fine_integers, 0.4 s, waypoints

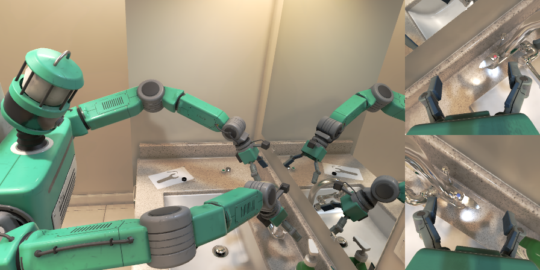R 772 -86 943, 57 24 -79, 38 -92 -1, 116. L 777 131 983, 55 -29 -79, -47 -88 0, 116. Base. Camera 343 -785 1636, 18 87 -45, 98 -17 6
77202,-8639,94258,-27965,-5496,-9674,11565,77719,13101,98316,27427,-6800,9483,11552,0,0,0

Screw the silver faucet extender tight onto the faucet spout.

77247,-4070,94367,-27928,-5499,-9815,11600,78563,10510,98175,27320,-6787,9727,11600,1,0,-1
